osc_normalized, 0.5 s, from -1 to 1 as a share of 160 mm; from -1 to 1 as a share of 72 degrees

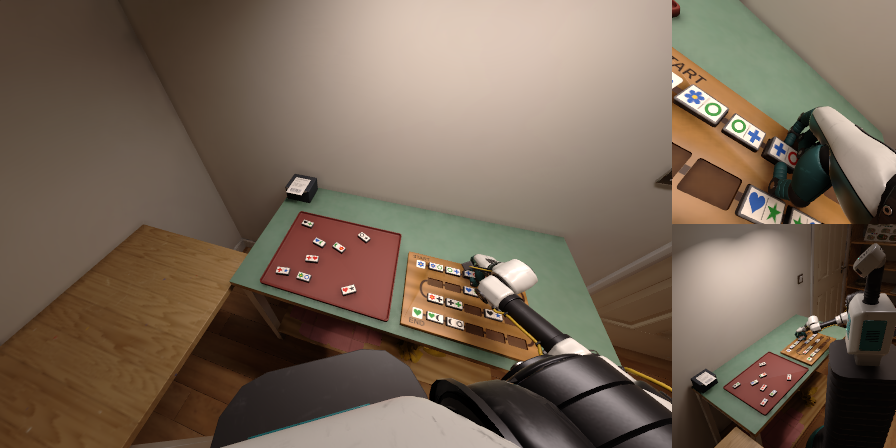R 340 -567 27, 0 -1 -100, 87 -49 1, 13, tips 18 27 106, 18 66 108, 6 45 63, -10 42 56, -22 42 51. Base. Camera 67 -23 744, 65 -14 -75, -21 -98 0

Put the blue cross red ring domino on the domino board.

[0.002, 0.000, -0.046, 0.000, 0.000, 0.000, 1.00, -0.002, -0.013, 0.006, 0.000, 0.009, 0.002, 0.000, 0.000, 0.000, 0.000, 0.000, 0.000, 0.000, 0.000, 0.000, 0.000, 0.000, 0.000]
